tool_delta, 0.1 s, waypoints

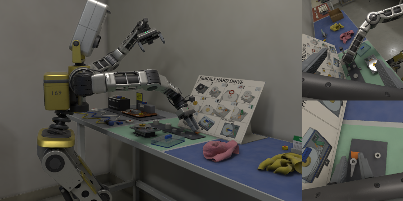R 228 422 1732, 50 81 -32, -55 1 -83, 25. L 12 1 1922, 30 53 -79, -92 39 -8, 110. Base. Camera 1259, 0 16 99, 100 0 0

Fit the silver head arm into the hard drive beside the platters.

R500500500500498500500 L500500500 B500500500
